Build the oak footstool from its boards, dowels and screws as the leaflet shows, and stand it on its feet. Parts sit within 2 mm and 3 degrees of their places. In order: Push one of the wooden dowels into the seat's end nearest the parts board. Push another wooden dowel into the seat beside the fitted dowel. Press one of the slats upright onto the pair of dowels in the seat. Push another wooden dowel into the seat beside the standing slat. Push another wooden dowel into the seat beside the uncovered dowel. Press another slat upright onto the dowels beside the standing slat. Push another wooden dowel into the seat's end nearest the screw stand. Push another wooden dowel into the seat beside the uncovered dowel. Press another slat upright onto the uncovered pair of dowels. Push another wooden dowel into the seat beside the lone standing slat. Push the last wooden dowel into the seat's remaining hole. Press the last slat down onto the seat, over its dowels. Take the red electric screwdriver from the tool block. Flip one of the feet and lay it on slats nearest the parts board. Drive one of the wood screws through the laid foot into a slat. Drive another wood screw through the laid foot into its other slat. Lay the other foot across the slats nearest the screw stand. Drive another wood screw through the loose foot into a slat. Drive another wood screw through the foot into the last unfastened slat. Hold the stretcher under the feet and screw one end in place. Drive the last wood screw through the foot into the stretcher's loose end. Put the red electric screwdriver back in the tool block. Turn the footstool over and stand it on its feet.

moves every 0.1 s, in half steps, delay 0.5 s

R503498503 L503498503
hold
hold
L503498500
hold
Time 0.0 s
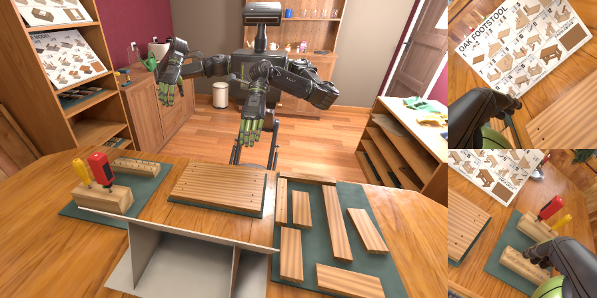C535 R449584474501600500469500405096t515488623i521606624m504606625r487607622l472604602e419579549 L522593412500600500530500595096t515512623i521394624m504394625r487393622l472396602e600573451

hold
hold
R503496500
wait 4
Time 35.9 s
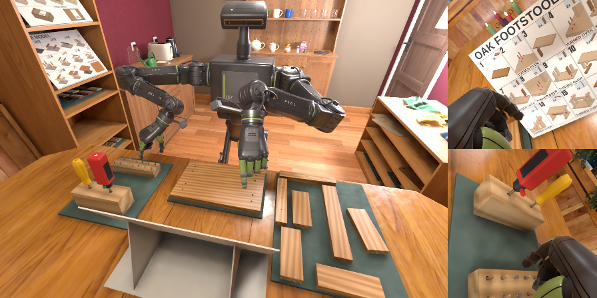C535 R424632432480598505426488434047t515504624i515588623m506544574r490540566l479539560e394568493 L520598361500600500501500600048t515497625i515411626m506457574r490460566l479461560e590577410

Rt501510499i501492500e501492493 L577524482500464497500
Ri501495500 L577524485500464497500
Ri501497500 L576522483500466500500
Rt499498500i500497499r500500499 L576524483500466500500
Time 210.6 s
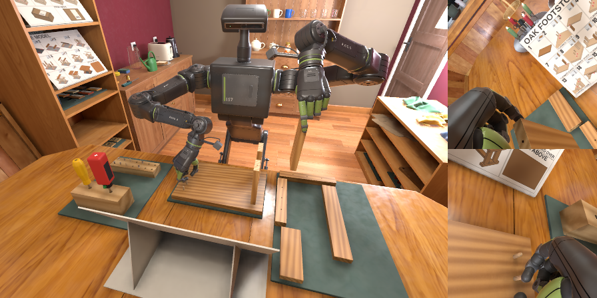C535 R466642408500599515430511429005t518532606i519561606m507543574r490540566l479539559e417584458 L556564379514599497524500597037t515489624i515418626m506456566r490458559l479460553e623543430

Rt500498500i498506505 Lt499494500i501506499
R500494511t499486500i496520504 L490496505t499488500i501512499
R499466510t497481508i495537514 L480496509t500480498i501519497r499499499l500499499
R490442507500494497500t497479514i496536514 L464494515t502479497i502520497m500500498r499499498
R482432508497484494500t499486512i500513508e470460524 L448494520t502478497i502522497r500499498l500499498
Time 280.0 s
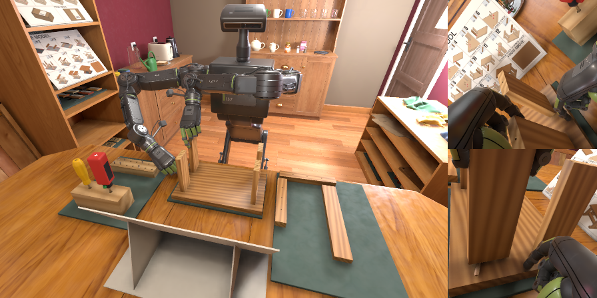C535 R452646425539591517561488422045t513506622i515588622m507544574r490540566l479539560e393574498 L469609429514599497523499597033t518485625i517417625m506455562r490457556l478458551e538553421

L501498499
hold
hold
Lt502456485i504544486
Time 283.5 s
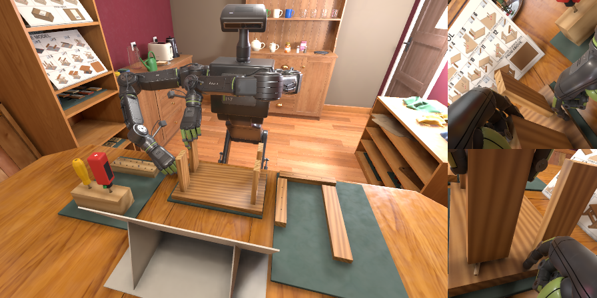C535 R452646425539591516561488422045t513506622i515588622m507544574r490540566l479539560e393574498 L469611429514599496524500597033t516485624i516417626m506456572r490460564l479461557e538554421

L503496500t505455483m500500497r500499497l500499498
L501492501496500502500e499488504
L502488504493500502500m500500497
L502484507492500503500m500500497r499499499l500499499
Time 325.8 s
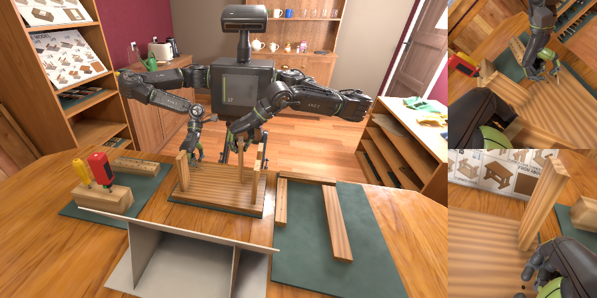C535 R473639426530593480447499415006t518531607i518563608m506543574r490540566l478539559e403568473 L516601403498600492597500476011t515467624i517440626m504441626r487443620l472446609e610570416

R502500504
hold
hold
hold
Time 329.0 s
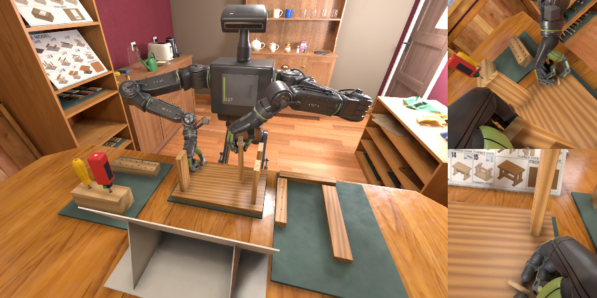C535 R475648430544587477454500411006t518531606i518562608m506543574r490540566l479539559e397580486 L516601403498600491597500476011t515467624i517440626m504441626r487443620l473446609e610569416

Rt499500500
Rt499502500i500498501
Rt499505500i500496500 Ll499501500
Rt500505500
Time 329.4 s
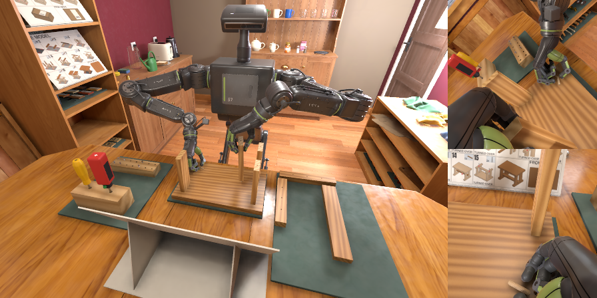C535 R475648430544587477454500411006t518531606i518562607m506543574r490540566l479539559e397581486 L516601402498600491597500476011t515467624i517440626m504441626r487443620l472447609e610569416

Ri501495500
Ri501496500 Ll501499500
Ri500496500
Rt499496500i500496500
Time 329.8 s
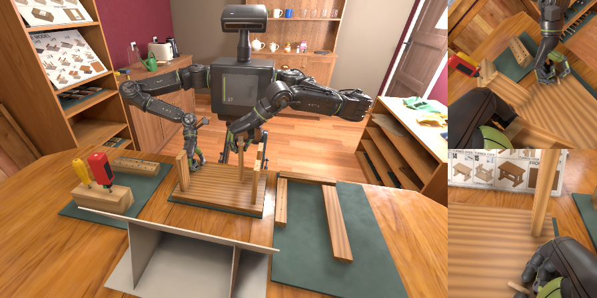C535 R475648430544587476454499411004t518533606i518561608m506543574r490540566l479539559e397581486 L516601402498600491597500476011t515467624i517440626m504441626r487443620l472447609e610569416

Ri500496501
Ri500496501
R502502504t500501500i500500499r500500499
Rt500505499i500499498m500500497r500500497l500500498
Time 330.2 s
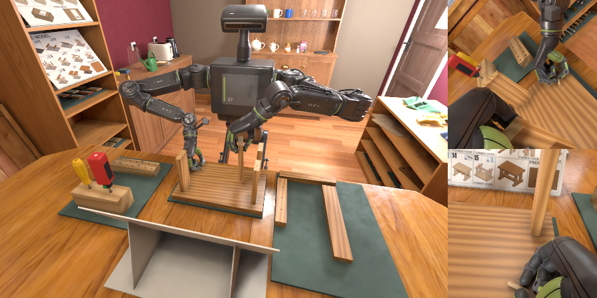C535 R475648430544587477454500411000t518537606i519556607m506543574r490540566l479539559e397581486 L515601403498600491597500476011t515467624i517440626m504441626r487443620l472446609e610569416

R502498504
R501492501m500500497r500500497l501500497
R500484500t500502500i500499500m500500497r500500497
R500476500t500501500m500500497r500500497l500500498
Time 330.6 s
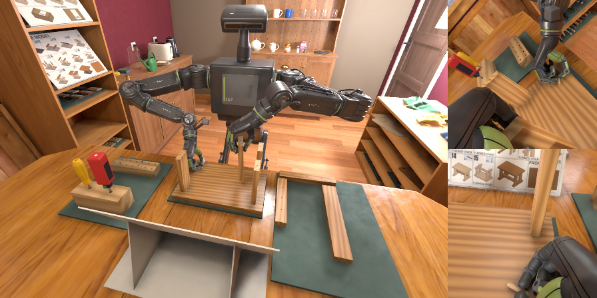C535 R475648430544587477454500411000t518534606i519552607m506543574r490540566l479539559e397581486 L515601402498600492597500476011t515467624i517440626m504441626r487443620l472446609e610569416

R501472501r500501498l500501498
R503468503i501498500l500501499
R503476503
Rt500502500i500498499
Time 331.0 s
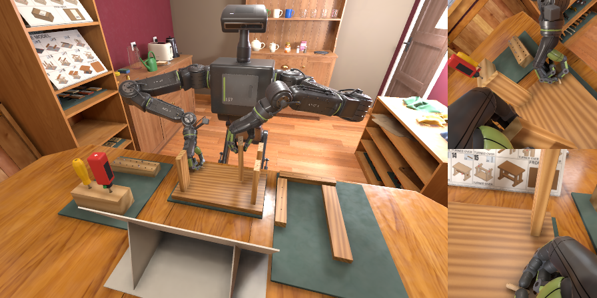C535 R475647430544587477454500411000t518537606i519553607m506543570r490540562l479539556e397580486 L515601402498600492597500476011t515467624i517440626m504441626r487443620l472446609e610569416

Ri500498499
R500498503
Rt500502499i500497499
hold
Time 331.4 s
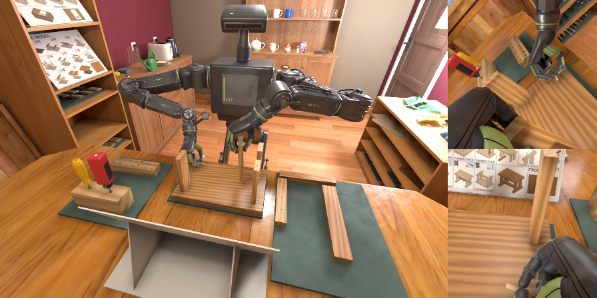C535 R475641430544587477454500411000t518537606i520553608m506543568r490541560l479540555e396577487 L515601403498600491597500476011t515467624i517440626m504441626r487443620l472446609e610569416

hold
hold
hold
hold
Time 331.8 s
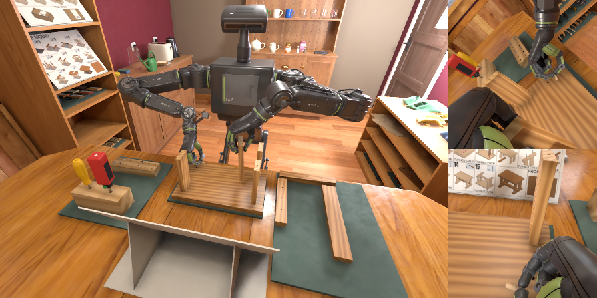C535 R475641430544587477454500411000t518537606i519553608m506543568r490541560l479540555e396577487 L515601402498600492597500476011t515467624i517440626m504441626r487443620l472446609e610569416

hold
hold
hold
R480470481499498501500
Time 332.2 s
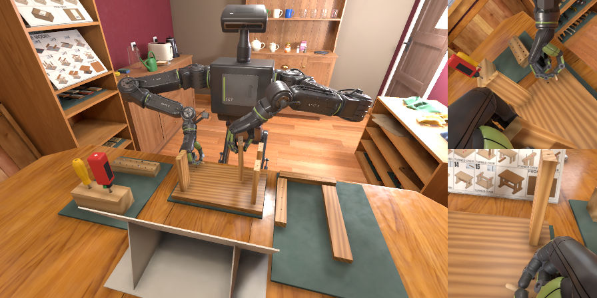C535 R475641430544587477454500411000t518537606i519552608m506543568r490541560l479540555e396577487 L515601402498600491597500476011t515467624i517440626m504441626r487443620l472446609e610569416

R459444465499496504500e486448533
R450438472498490514500
R449448488495484523500
R458470499495482526500
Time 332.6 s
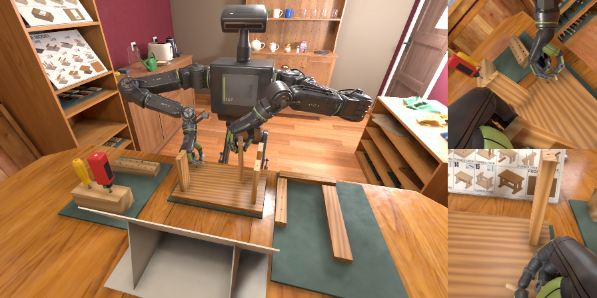C535 R475641430544587477454500411000t518537606i519552608m506543568r490541560l479540555e396577487 L515601402498600491597500476011t515467624i517440626m504441626r487443620l472446609e610569416

R466488504495480528500
R470496505494480530500
R470498505494480530500
R472498507494480530500
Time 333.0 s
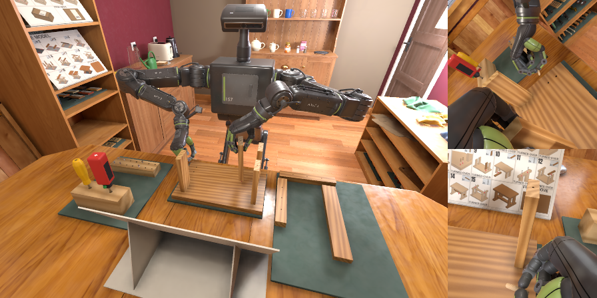C535 R464630424537590478460494408000t518537606i519552608m506543568r490541560l479540555e393567497 L515601402498600492597500476011t515467624i517440626m504441626r487443620l472446609e610569416

R469496507494480530500
R471496508494480530500
R470498505495480531500
R470498505497480530500e495516531
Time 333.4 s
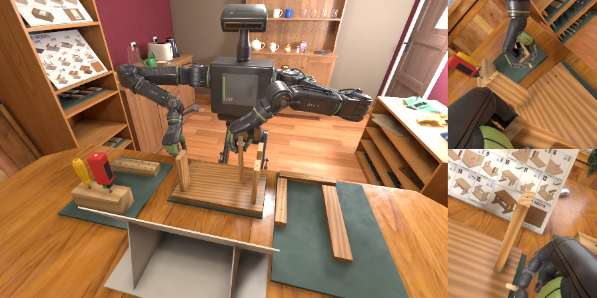C535 R456629425520596479477484404000t518537606i519552608m506543568r490541560l479540555e392566503 L515601402498600492597500476011t515467624i517440626m504441626r487443620l472446609e610569416

R471498508495480528500
R471500511494478530500
R471498508494478530500
R469500504494480530500
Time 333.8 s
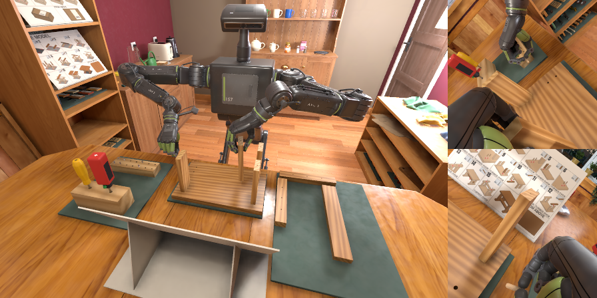C535 R448629426501597477497477403000t518537606i519552608m506543568r490541560l479540555e391566508 L515601403498600491597500476011t515467624i517440626m504441626r487443620l472446609e610569416

R469500498494480530500
R467498497494480530500
R467498497494480530500
R466500498494480530500
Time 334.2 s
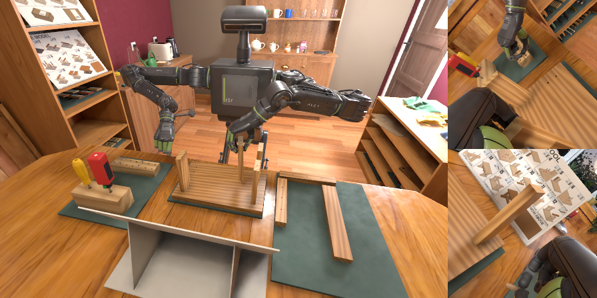C535 R441629428483595473518476405000t518537606i519552608m506543568r490541560l479540555e391569516 L515601403498600491597500476011t515467624i517440626m504441626r487443620l472446609e610570416

R467500500495480528500
R466500498495480528500
R466500498494480530500
R466500498494480530500
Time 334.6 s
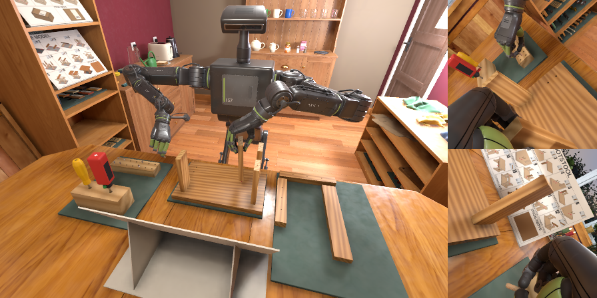C535 R433629427467588465537478410000t518537606i519552608m506543568r490541560l479540555e391571522 L515601402498600492597500476011t515467624i517440626m504441626r487443620l472446609e610570416

R466500498494480530500
R466502498494480530500
R469508498495482528500e503498514
R477526501496486521500
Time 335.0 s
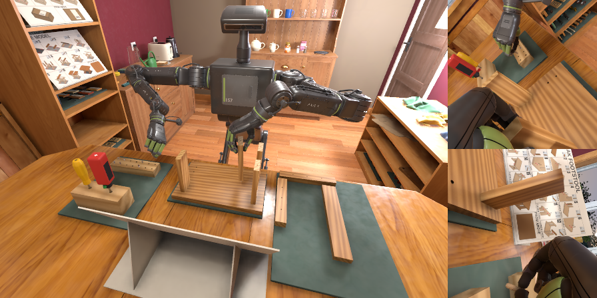C535 R424629426455578456555486418000t518537606i519552608m506543568r490541560l479540555e392573528 L515601403498600491597500476011t515467624i517440626m504441626r487443620l472446609e610570416

R489542500498492511500
R496530502499496504500
R501508501
hold
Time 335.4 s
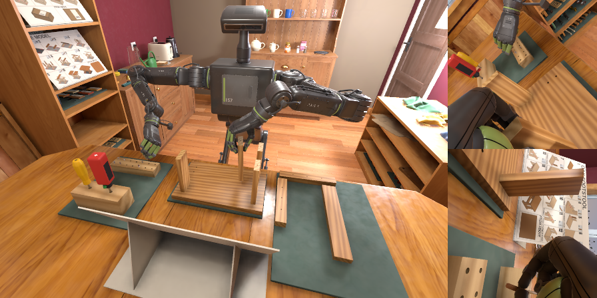C535 R416630425446565446569497427000t518537606i519552608m506543568r490541560l479540555e392574532 L515601403498600492597500476011t515467624i517440626m504441626r487443620l472446609e610570416

hold
hold
hold
hold
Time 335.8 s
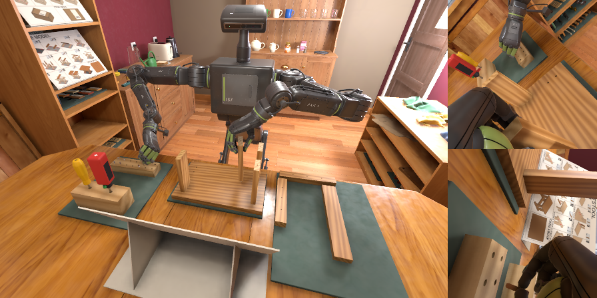C535 R414636425445561443572500431000t518537606i519552608m506543568r490541560l479540555e392573530 L515601402498600492597500476011t515467624i517440626m504441626r487443620l472446609e610569416

R503496500
hold
hold
R501496501
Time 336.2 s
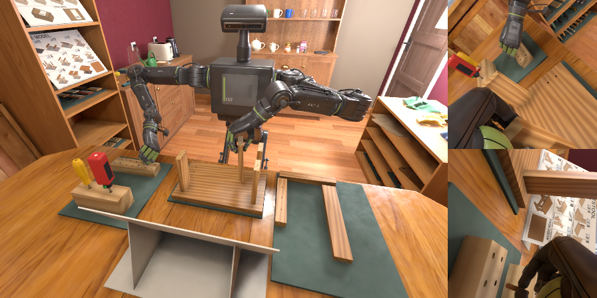C535 R415636425445561443572500431000t518537606i519552608m506543568r490541560l479540555e392573530 L515601402498600491597500476011t515467624i517440626m504441626r487443620l472446609e610569416

hold
hold
hold
R502504504i501497497m500501500
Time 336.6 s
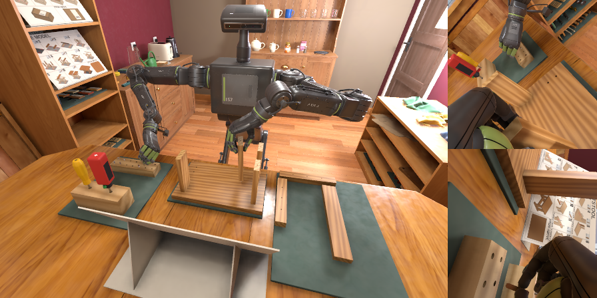C535 R415636424445561443572500431000t518537606i519552608m506543568r490541560l479540555e392573530 L515601402498600491597500476011t515467624i517440626m504441626r487443620l472446609e610569416

R502512507t500503499i501496497
R502514507m500501499
R500512506r499501499l500501499 Li502524489m500507497l500501499
R500510503500502500500m500500499
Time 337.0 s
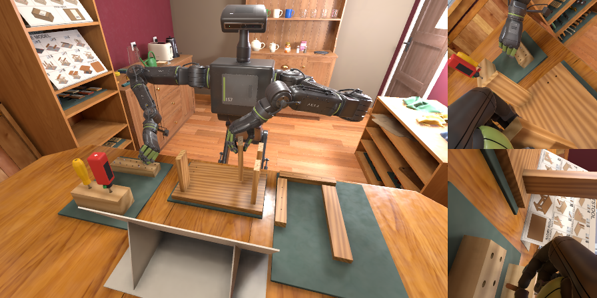C535 R415635424445561443572500431000t518537606i519552608m506543568r490541560l479540555e392573530 L515601403498600491597500476011t515467624i517440626m504441626r487443620l472446609e610569416

R501508501 Li500522491m500507498
Li496515494r501506498
hold
Lt501465483i499521491r501505498l504501500
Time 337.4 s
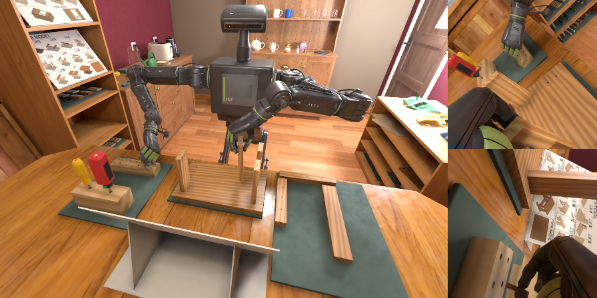C535 R414639425445561443572500431000t518536607i519552608m506544567r490541560l479540554e392573530 L515601403498600491597500476011t515467624i520440626m504441626r486443620l472446609e610569416

hold
hold
R503502503 Li500523490m501508496l501500500
R503506503t500502499i500497498
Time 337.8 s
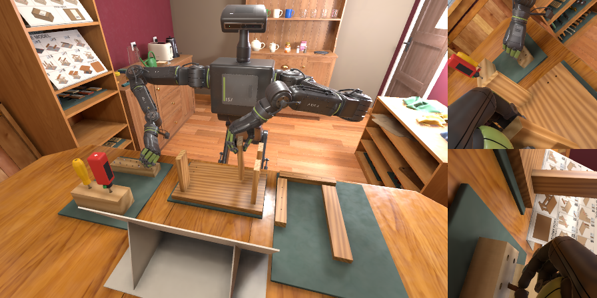C535 R414640425445561444571500430000t518536607i519552608m506544567r490542559l478541554e392573528 L515601402498600491597500476011t516466623i521439626m503440627r486442621l472447608e610569416

R503506503m500500501r500500501l501499501 Lt501466483i498521491
R503506503 Li494515495r501507497
hold
Li496518493m501509497
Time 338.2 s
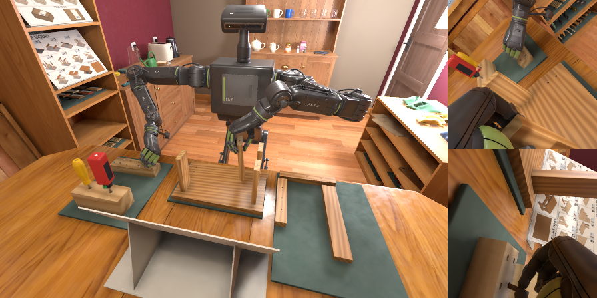C535 R414640425445561444571500430000t518536607i519552608m506544567r490542559l478541554e392573528 L515601402498600491597500476011t516466624i522439626m503440627r486442621l473447609e610569416

Li496522491m501510496r502506498l501500500
hold
Lt502467484l499500500
Li499524490m502510496r501506497
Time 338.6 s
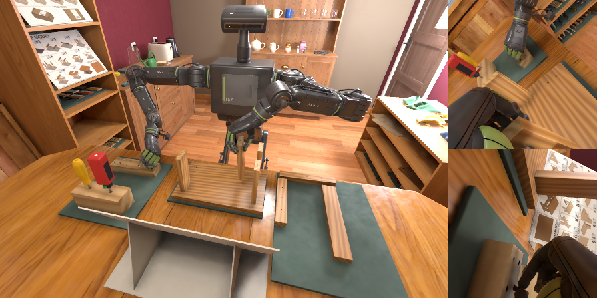C535 R415642426445561443571500430000t518536607i519552608m506544567r490542560l479540555e392573527 L515601402498600492597500476012t516466623i524438627m503440627r486441621l473447609e610569416

hold
R500498503 Li500525489l501500500
hold
hold
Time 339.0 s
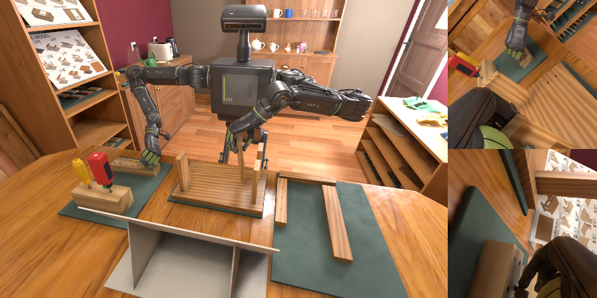C535 R415642426445561443571500430000t518536607i519552608m506544567r490542560l479540555e392573527 L515601403498600491597500476011t516465623i520438627m502440627r487442621l472447609e610569416

Li498522491r500504498
hold
Ri501498498
Rt500501500i500499500
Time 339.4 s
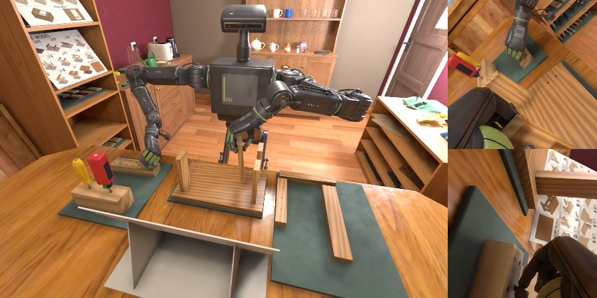C535 R415642426445561443571500430000t518536607i519552608m506544567r490542560l479540555e392573528 L515601403498600491597500476011t516466624i522439626m504440627r487442620l472447609e610569416

Rt500499500i500501500
Rt500496500i499503500
Rt500494500i499505500
Rt500496500i499508500m500500502r500500502l500500502
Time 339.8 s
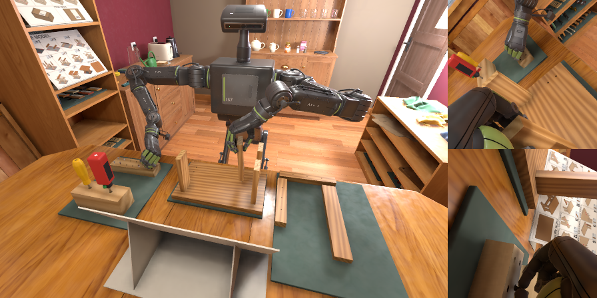C535 R415642426445561444571500430000t518536607i519553608m506544567r490542560l479540555e392573528 L515601402498600491597500476011t516466624i523439626m504440627r487442620l472447609e610569416

Rt500498500r500498503l500499503
Rm500501503r500498503l500499504
Rm500500502r500499503
R501490501m500500502 Lt503466483m500510495
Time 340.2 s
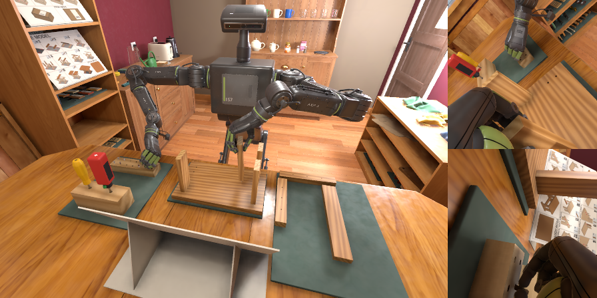C535 R414642426445561444571500430001t518534606i519556608m506544568r490542560l479540555e392573528 L515601402498600491597500476011t516466624i523439626m504440627r487442620l472447609e610569416

R503482503t500499501m500500502
R503478503m500500502r500500501
R503480500m500500502
R501486499
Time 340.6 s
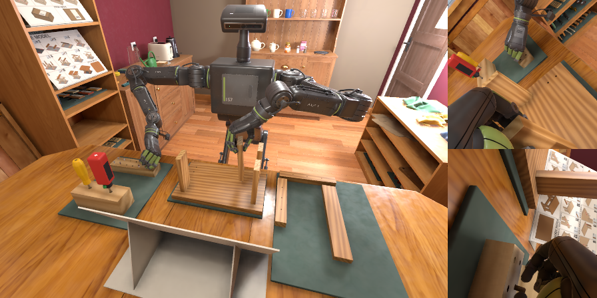C535 R414642426445561444571500430006t517533606i518562608m506544571r490540564l478539559e392573528 L515601403498600491597500476011t516466624i523439626m504440627r487442620l472447609e610569416

Rt500501500m500500501
hold
R503498503
hold
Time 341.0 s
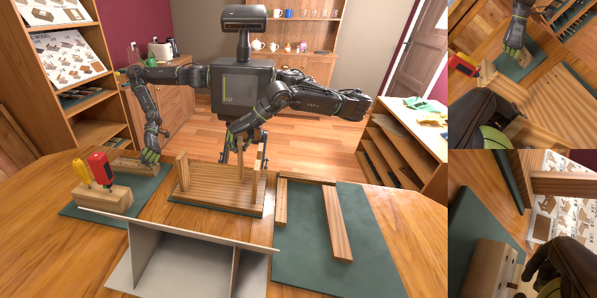C535 R415639426445562444571500430006t518532607i518562608m506544573r490540566l478539559e392573530 L515601403498600491597500476011t516466624i523439626m503441626r487442620l472447609e610569416

hold
hold
R501496501500510494500 Lt504466483i497523490r501504499
R501494501498520490500
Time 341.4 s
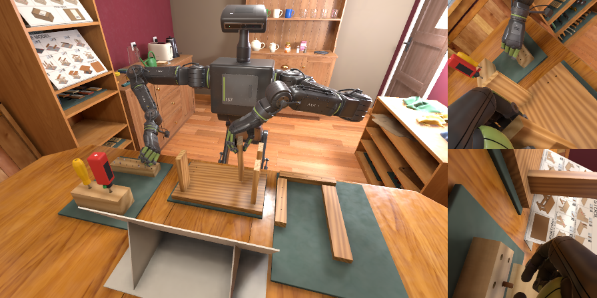C535 R415638426445561444571500430005t518532607i518562608m506544574r490540566l478539559e392573530 L515601402498600492597500476011t516466624i523439626m503441626r487442620l472447609e610569416

R503492500498526487500 Lm502510495l503500500
R501492501498530484500 Li501525490l501500500
R504492501498532482500
R503494503497532483500
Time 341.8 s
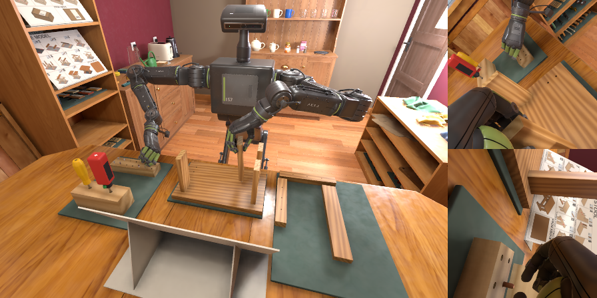C535 R414638426444562445569498428005t518533607i518562608m506544574r490540566l478539559e392573530 L515601403498600491597500476011t516466624i521439626m503441626r487442620l472447609e610569416

R501494501498532484500e499502477
R501492501499532483500 Li497523490r500504498
R501492501498532482500
R503492500497532483500
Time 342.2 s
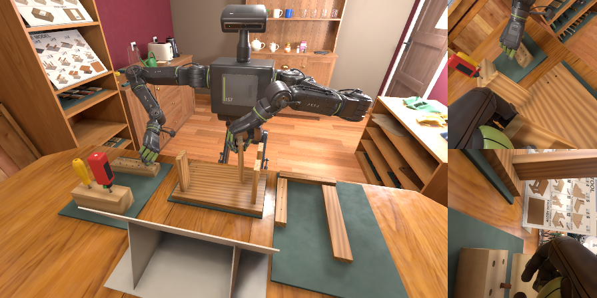C535 R414637426441568457551490415005t518533607i518562608m506544574r490540566l478539559e391573525 L515601402498600491597500476011t518466624i522439626m505441626r487443620l473447609e610569416

R501494501498532484500 Li490519492
R501492501498532484500
R501492501497532483500
R500492500497532483500 Li495522490r501505498
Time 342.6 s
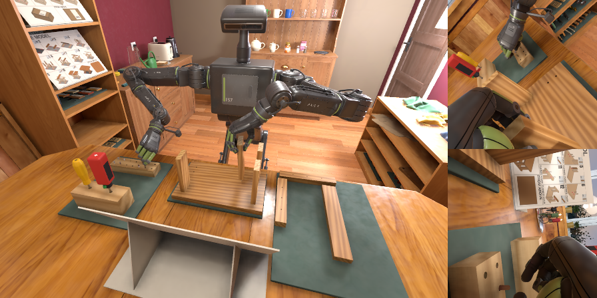C535 R414636427442576470527483405005t518533607i518562608m506544574r490540566l478539559e391573520 L515601403498600491597500476012t518468624i530442626m505441626r487441621l473447609e610570416

R499494501499532483500
R499492501499532483500
R501492501497532483500
R501492501497532483500
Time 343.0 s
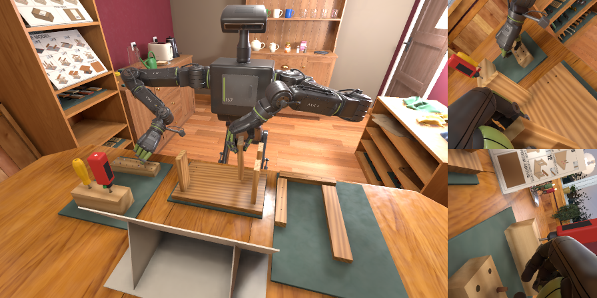C535 R415635427446582481501478402005t518533607i518562608m506544574r490540566l478539559e391573513 L515601402498600491597500476012t517467624i524439626m505441626r487442620l473447609e610570416

R499492501498532484500
R497494503498532484500
R499494501497532483500
R499492501498532482500
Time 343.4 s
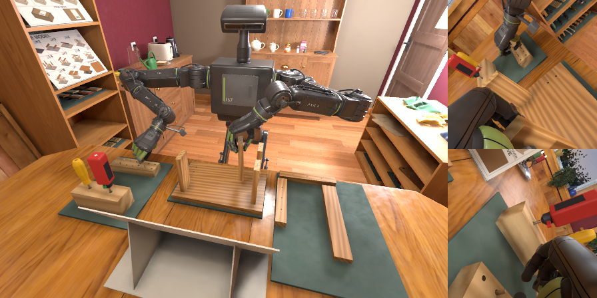C535 R415635428455589492474478406005t518533607i518562608m506544574r490540566l478539559e391573508 L515601403498600491597500476011t517467624i520439626m505441626r487444619l473447609e610570416

R499492501499532483500
R500496503498530484500
R500516503498524487500 Lt502466483i500524490r501502500
R500534503500516492500e502506486
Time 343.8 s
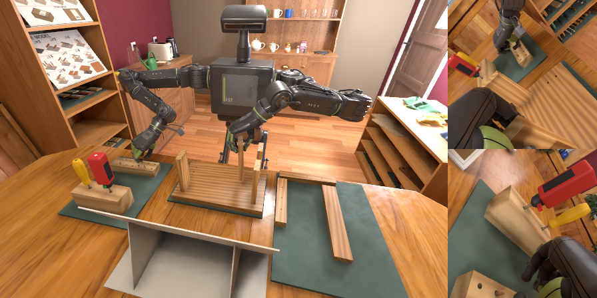C535 R414634428466594499450481416005t518533607i518562608m506544574r490540566l478539559e392572503 L515601403498600491597500476011t517467624i520439626m505441626r487444619l473447609e610570416

R500526503498508496500e504500487
Re501498496
hold
R501496501 Lt501466484r500502499
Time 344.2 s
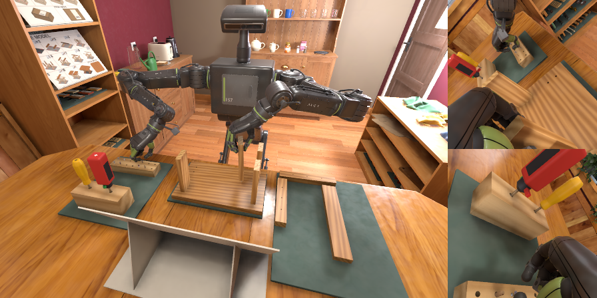C535 R414635428477597504431487429005t518533607i518562608m506544574r490540566l478539559e392573500 L515601402498600491597500476011t517467623i517439626m505441626r487444619l473447609e610570416

hold
hold
hold
Lt500466483i504524489
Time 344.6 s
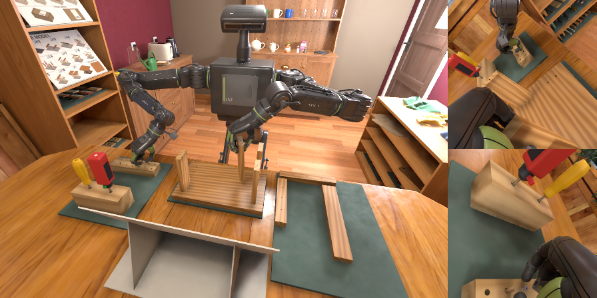C535 R414639429479598504428488432005t518533607i518562608m506544574r490540566l478539559e392573499 L515601403498600492597500476011t517466623i516439626m504441625r488445620l473447609e610570416

hold
R501502501
R503512500
R503520497501502501500
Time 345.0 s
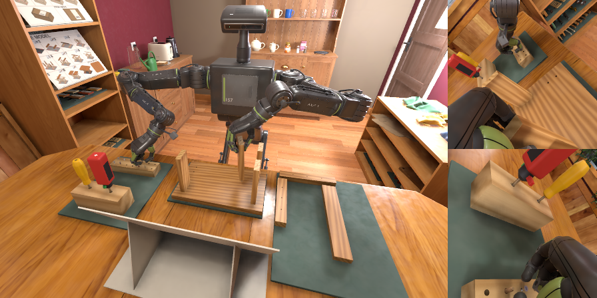C535 R414639428479598504428488432005t518533607i518562608m506544574r490540566l478539559e392573499 L515601402498600491597500476011t517466624i516439626m504441626r488445619l473447609e610570416

R503522497
R503516500
R501506501
hold
